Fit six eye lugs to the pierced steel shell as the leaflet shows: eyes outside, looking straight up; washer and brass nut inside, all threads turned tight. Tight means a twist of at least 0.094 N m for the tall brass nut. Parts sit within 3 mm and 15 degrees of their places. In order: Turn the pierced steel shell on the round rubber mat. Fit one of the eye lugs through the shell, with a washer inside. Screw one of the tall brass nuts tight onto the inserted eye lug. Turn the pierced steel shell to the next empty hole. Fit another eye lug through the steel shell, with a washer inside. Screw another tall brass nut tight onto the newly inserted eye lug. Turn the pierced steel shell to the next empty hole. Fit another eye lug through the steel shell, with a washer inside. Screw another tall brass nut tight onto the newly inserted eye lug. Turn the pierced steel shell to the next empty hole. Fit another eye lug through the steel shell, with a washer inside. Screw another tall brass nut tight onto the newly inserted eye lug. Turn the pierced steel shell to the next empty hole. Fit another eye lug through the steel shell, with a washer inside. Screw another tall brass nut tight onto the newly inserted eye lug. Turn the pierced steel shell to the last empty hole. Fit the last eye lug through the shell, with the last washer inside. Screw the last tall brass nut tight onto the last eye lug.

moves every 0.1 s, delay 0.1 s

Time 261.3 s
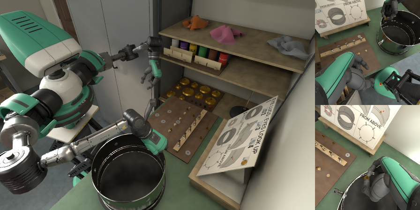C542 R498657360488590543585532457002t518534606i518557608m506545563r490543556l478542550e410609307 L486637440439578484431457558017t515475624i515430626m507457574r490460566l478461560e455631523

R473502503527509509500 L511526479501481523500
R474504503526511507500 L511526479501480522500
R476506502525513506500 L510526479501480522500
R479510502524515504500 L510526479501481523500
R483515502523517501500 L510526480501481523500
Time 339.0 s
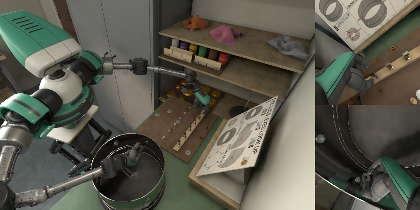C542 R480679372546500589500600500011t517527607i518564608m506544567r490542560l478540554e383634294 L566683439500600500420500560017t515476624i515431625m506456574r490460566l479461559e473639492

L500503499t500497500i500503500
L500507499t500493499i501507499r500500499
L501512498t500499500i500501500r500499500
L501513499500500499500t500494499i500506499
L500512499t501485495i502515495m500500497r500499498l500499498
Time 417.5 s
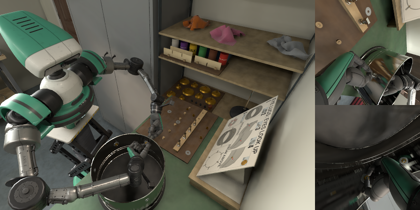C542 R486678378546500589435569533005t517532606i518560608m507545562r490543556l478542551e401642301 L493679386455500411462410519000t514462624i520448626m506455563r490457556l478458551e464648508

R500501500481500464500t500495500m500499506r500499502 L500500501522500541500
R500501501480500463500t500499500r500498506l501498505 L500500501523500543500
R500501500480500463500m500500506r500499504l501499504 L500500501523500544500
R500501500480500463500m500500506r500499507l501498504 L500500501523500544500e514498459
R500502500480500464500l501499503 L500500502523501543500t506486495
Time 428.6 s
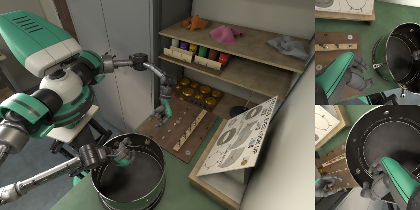C542 R472657358531530590531587461016t517526607i517569608m507543574r490540566l479539560e371629292 L497662396429564471430442542015t515474624i515432625m506456574r490460566l478461559e474633495

R489496486475486493500e497491500 L498489493496522482500e503492493
R488498486476484492500 L499490491496522482500
R488498485478482492500 L499493490496522482500
R488498486480481492500 L499495488496523482500
R489499486483479492500 L499496487496522483500
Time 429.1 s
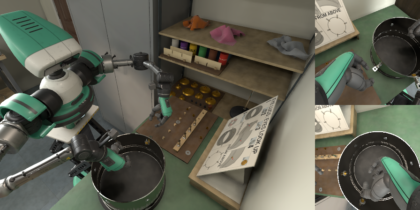C542 R466657350514563576556558442016t517526607i517569608m507543574r490540566l479539560e368626292 L497658393447584492439468572015t515474624i515432625m506456574r490460566l478461559e475630491

R489499485484477492500 L499496486495522483500
R489500485485475492500 L499497486495522482500
R488499486485475491500 L498498487496523482500
R488499486485475491500 L498498488496523482500
R487499487484475491500 L498497487496523483500e501499494
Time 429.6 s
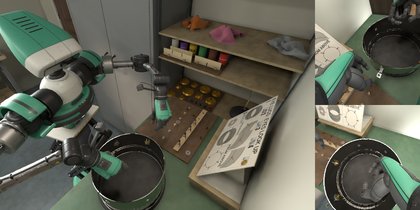C542 R459657342497582558586532459016t517526607i517569608m507543574r490540566l479539560e361625293 L498657386475597502466489594015t515474624i515432625m506456574r490460566l478461559e477630485

R487500487484475492500 L498497487495523485500e501499494
R487500487485475492500 L499497488495524487500
R487500486485475492500 L499498488496525489500
R487500486485475491500 L500498488497526490500
R487500486485475491500 L500498488497527493500
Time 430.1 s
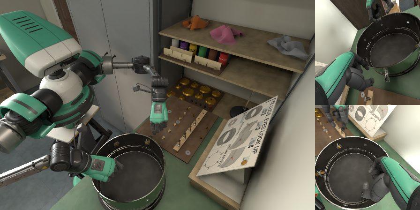C542 R452658334491595530599511496016t517526607i517569608m507543574r490540566l479539560e353625294 L498656379501600500508500600015t515474624i515432625m506456574r490460566l478461559e477630480

R486500487485475492500 L500498488497528494500
R486501487485475492500 L501498488497529495500
R486501487486475492500 L501499488498529495500
R486503486487476493500 L501501489498527496500
R487506487488477494500 L500503490498524496500
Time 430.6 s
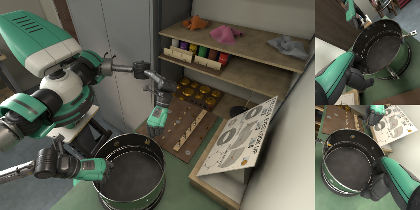C542 R446658326500600502592500538016t517526607i517569608m507543574r490540566l479539560e344624297 L499655373509599492555502583015t515474624i515432625m506456574r490460566l478461559e478632468

R490508490491480495500e488503504 L500506492498520497500
R492509492493485496500 L501507494499515497500
R495509495496490497500 L501508497499509498500
R497509498498495499500 L500507498500505499500e499498497
R499505499499498500500 L500505500
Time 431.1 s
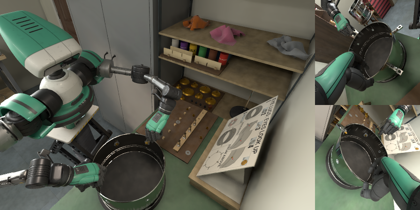C542 R442663321509599490578499562016t517526607i517569608m507543574r490540566l479539560e338624299 L499658369511599487576500565015t515474624i515432625m506456574r490460566l478461559e477632458

hold
R500500500
hold
Rt500502500i500497500 L500500500t500498500i500502500
R499504499t501505500i501495500 L502503498499500499500t500495500i500504500
R499509498i501495500 L503507497i500504500
R499516497i500495500 L503513497t500496500i500504500
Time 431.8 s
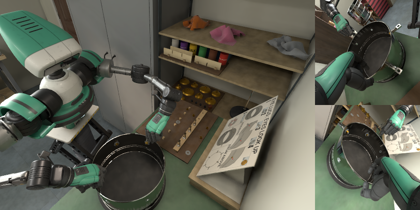C542 R442664320509599489578500563012t517527607i517567608m507543574r490540566l479539560e337624299 L500660369511598487577500564012t515472624i515433625m506456574r490460566l478461559e477632458

R499520497i500495500 L502518498500501500500t500496500i501504500
R499518499t500501500i501495500 L501517499t500496500i501504500
R500513500t500502500i501495500 L501512500t500496500i501504500
R500506500500499500500t500503500i501495500 L500506500t500496500i500504500
Rt499504500i500495500 Lt500496500i500504500
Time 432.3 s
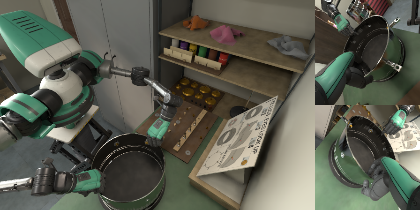C542 R442673319509599489578500563004t518532607i519559608m507543573r490540566l479539560e337624300 L501667368511598486578500563003t515465624i516440625m506456574r490460566l478461559e477635457

R499502500500500501500i500495500 Lt500496500i500504500
Rt500503499i501495499 Lt499496500i500505500
R499501500t500503499 L500499500i500505500
Rt500503500i500499500 Lt500501500i501505500
Rt500503500 Lt501488495i502512495m500500499r500500499l501500499
